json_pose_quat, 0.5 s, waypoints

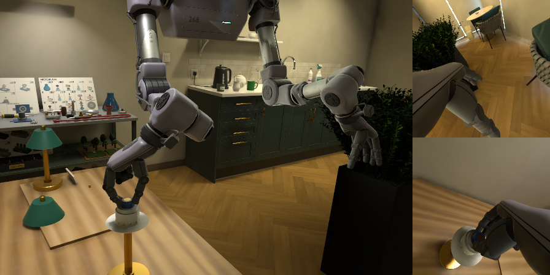R 461 -369 978, 3 2 -100, -29 -96 -2, 17, tips 15 30 124, 22 61 125, 5 62 125, -12 43 56, -28 40 51. L 534 282 1016, 19 -4 -98, 8 -100 5, 96, tips 15 12 123, 26 -105 124, 5 -106 125, -16 -106 122, -40 -102 103. Base. Camera 1093 -501 1303, -86 43 -27, 43 90 5
{"right": {"position": [0.461, -0.369, 0.978], "rotation": [0.010, -0.989, 0.145, -0.013], "gripper": 0.017, "thumb": [0.015, 0.030, 0.124], "index": [0.022, 0.061, 0.125], "middle": [0.005, 0.062, 0.125], "ring": [-0.012, 0.043, 0.056], "little": [-0.028, 0.040, 0.051]}, "left": {"position": [0.534, 0.282, 1.016], "rotation": [0.023, 0.994, 0.044, 0.093], "gripper": 0.096, "thumb": [0.015, 0.012, 0.123], "index": [0.026, -0.105, 0.124], "middle": [0.005, -0.106, 0.125], "ring": [-0.016, -0.106, 0.122], "little": [-0.040, -0.102, 0.103]}, "base": [0.000, 0.000, 0.000]}

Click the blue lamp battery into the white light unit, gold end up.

{"right": {"position": [0.462, -0.368, 0.978], "rotation": [0.009, -0.989, 0.145, -0.014], "gripper": 0.019, "thumb": [0.015, 0.029, 0.124], "index": [0.022, 0.063, 0.125], "middle": [0.005, 0.063, 0.125], "little": [-0.027, 0.040, 0.051]}}
